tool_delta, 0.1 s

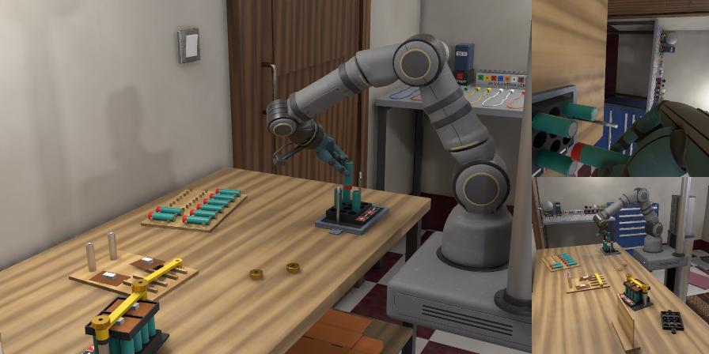R 172 452 1454, 67 72 -18, 27 -2 96, 6, tips 12 26 105, 13 52 105, 6 38 53. Base. Camera 573, -1 30 95, 100 3 0

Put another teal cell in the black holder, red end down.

R513500514500500500494t501514496i502489496m500500500 B500500500
